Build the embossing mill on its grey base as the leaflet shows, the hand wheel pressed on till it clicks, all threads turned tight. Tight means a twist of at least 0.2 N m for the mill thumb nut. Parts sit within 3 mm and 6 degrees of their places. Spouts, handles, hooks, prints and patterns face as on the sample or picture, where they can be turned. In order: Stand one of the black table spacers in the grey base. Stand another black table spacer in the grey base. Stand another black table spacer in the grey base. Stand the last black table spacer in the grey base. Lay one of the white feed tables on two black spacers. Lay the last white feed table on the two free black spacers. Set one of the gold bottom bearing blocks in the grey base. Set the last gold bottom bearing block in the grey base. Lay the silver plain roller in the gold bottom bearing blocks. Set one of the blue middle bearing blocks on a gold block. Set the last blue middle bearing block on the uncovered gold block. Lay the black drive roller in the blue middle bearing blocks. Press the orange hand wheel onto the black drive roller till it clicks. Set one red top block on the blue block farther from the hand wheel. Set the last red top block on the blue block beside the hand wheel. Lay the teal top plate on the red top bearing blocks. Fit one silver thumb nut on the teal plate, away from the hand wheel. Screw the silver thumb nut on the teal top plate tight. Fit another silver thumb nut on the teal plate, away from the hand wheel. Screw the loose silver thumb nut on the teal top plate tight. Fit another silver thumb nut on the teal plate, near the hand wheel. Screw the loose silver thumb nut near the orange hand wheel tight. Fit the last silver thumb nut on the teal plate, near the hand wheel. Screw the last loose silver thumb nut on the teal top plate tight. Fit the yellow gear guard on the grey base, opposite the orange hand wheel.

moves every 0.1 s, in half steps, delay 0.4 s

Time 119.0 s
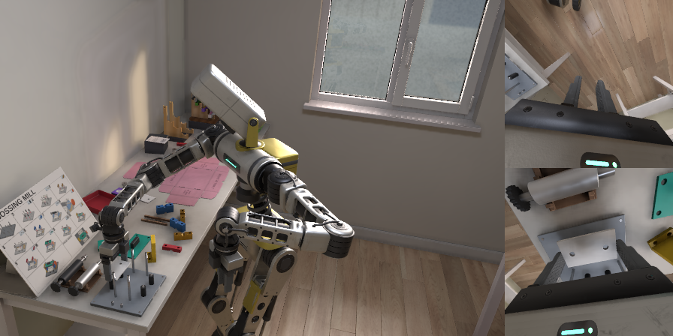C527 R400764550500600500524500597095e417708620 L494725491500600500551500414028e565680491

R500508500
R500504500
hold
hold
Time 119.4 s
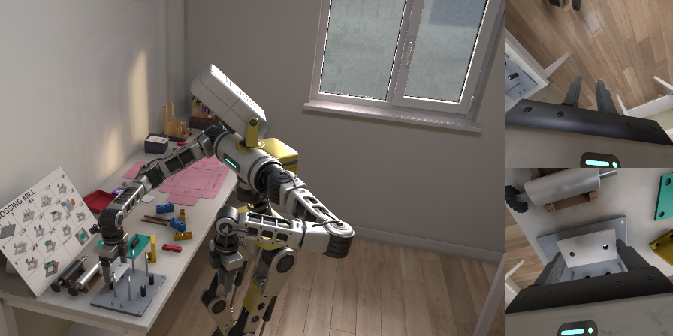C527 R400767550500600501524499597095e418709619 L494725491500600500551500414028e565680491

hold
R500500500500500498510
R500500500500500498509
hold
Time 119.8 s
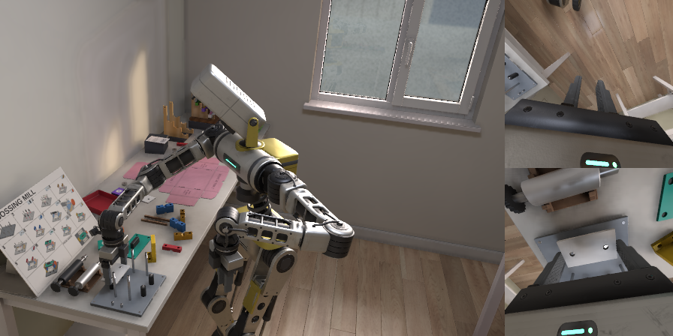C527 R400768550500600500524500597095e418709619 L494725491500600500551500414028e565680491

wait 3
R500490502
R500480506
R499474518500496500500
R498474536500490500500
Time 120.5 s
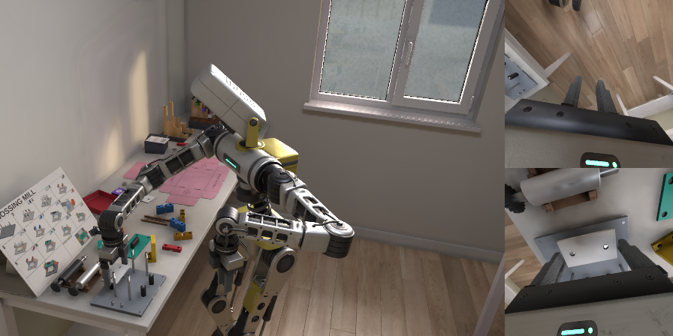C527 R400767550501600500524499597104e418709619 L494725491500600500551500414028e565680491

R494480560500484500500e470498566
R493488582500480500506
R494496598500476500500
R494504604500474500500
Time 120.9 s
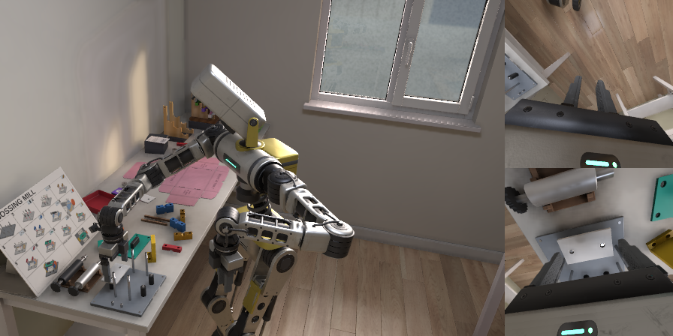C527 R400763553501600500522499598104e415709624 L494725491500600500551500414028e565680491

R493506606500472498500
R493506608500472498500
R493506608500474500500
R493508606502474500500e508482601
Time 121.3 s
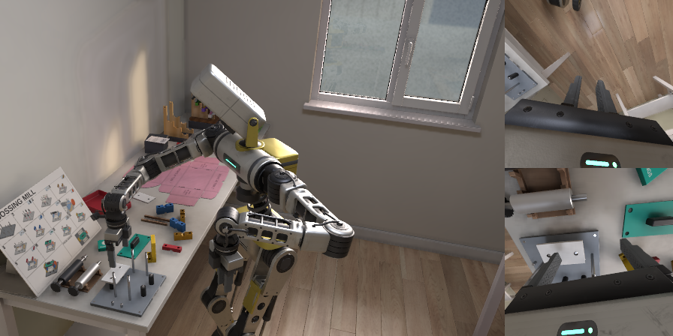C527 R398761572500600500506500600110e409710646 L494725491500600500551500414028e565679491

R493508606502472500500e512474599
R491506606500472500500
R491506606500474498500
R491504606500474498500
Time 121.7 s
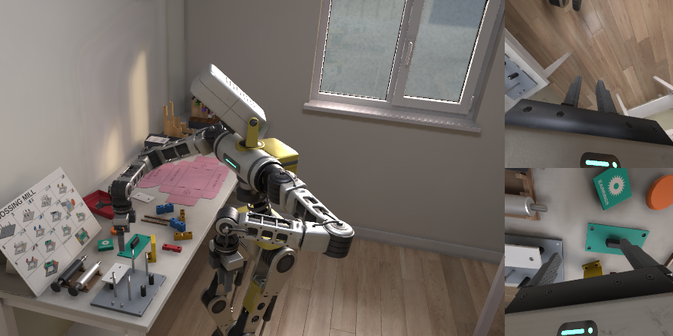C527 R397762595500600499485501599110e410708669 L494725491500600500551500414028e565679491

R493506606500474500500
R493506606502474500500
R493506606502472500500
R491506606500472500500
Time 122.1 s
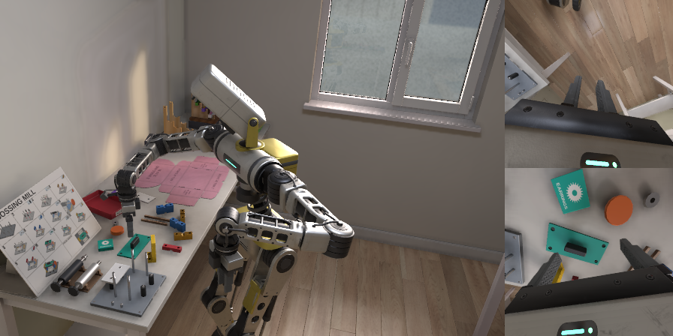C527 R395764619500600500464500593110e416702691 L494725491500600500551500414028e565680491

R493506606500474500500
R493504608500474500500
R491504608500472500500
R491506606500472500500
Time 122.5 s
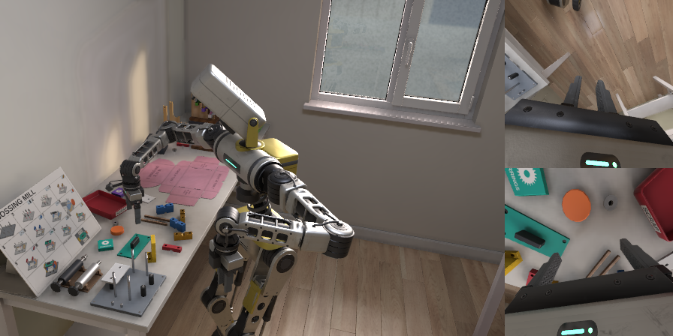C527 R393765643500600500445500584110e426691707 L494725491500600500551500414028e565680491

R493506606500472500500
R493506606500474500500
R494510602500474500500
R492512592502476500500
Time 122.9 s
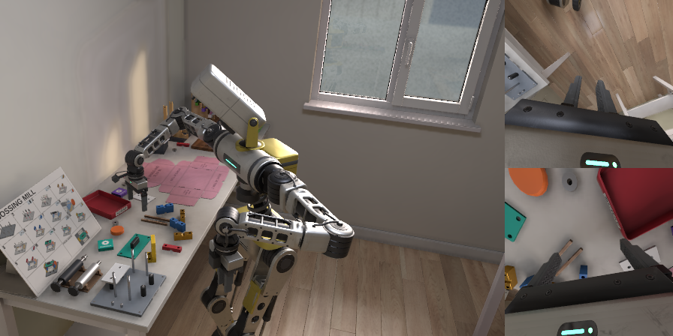C527 R392766666500600499429500571110e436680717 L494725491500600500551500414028e565680491

R495516574502480500500
R497522552500486500500
R498520528500492500500
R499516510
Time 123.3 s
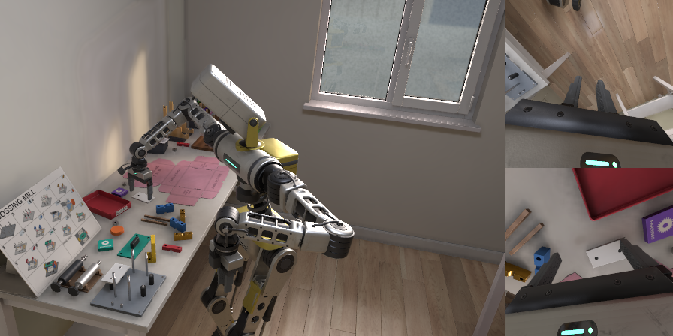C527 R390768689500600499417501555110e442672720 L494725491500600500551500414028e565680491

R500510502
hold
R500500500
hold
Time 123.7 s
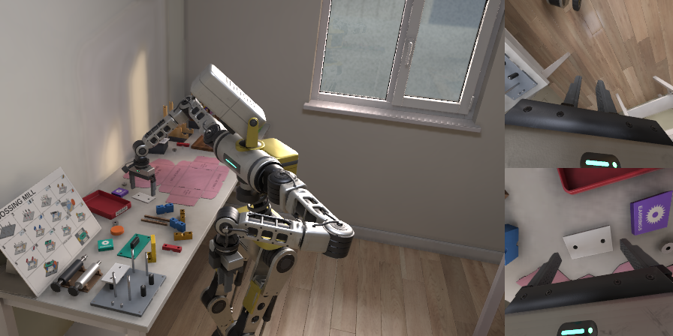C527 R390772699500600499412501548110e442673720 L494725491500600500551500414028e565680491

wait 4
R500506498
R500512496
R500522496500498500500
R500528498
